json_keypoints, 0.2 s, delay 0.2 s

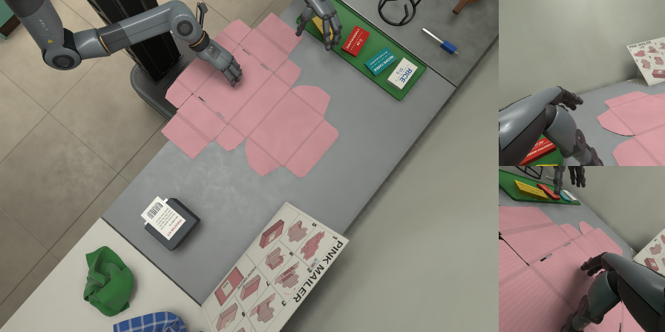R 401 6 27, -1 0 -100, 99 16 -1, 96, tips 17 -13 122, 29 106 123, 6 107 124, -18 107 121. L 589 234 116, 34 -44 -83, -93 -5 -35, 96, tips 17 13 122, 29 -106 123, 6 -106 125, -18 -107 121. Base. Camera 767 -300 1011, -8 11 -99, 77 64 1
{"right": {"points": [402.0, 5.7, 147.3, 343.8, -3.1, 27.8, 458.4, 15.0, 26.9], "thumb": [16.9, -13.0, 121.8], "index": [29.1, 106.1, 123.2], "middle": [5.6, 106.6, 124.4], "ring": [-18.0, 106.8, 121.1]}, "left": {"points": [548.8, 286.4, 216.1, 535.1, 231.1, 95.6, 643.4, 236.4, 136.7], "thumb": [16.9, 13.0, 121.8], "index": [29.1, -106.2, 123.4], "middle": [5.6, -106.4, 125.0], "ring": [-18.0, -107.0, 121.0]}, "base": [0.0, 0.0, 0.000]}

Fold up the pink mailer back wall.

{"right": {"points": [402.6, 3.0, 135.3, 344.3, -5.4, 15.7, 458.8, 13.0, 14.8], "thumb": [16.8, -12.7, 121.9], "index": [29.0, 106.3, 123.1], "middle": [5.6, 106.7, 124.4]}, "left": {"points": [599.2, 310.5, 198.4, 571.9, 227.5, 97.8, 683.2, 232.6, 130.2], "thumb": [16.9, 12.7, 122.0], "index": [29.1, -106.0, 123.5], "middle": [5.6, -106.6, 125.0]}, "base": [-0.1, 0.0, -0.001]}
